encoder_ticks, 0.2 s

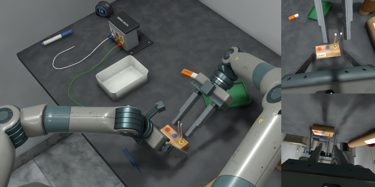R joints -64 135 37 76 -7 91 -123, 546 -290 100, -50 70 -50, -81 -58 0, 50. L joints 88 -1 -89 99 -114 71 -131, 552 -242 26, 29 -40 -87, -81 -58 0, 128. Torso joints 564. Camera -291 -241 1233, 66 5 -75, -5 -99 -11
1316,3587,2465,2918,1968,3086,649,50,3052,2040,1033,3177,749,2852,560,128,564

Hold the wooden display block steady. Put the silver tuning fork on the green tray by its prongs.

1313,3585,2467,2919,1970,3087,645,29,3050,2043,1035,3179,748,2848,560,88,564
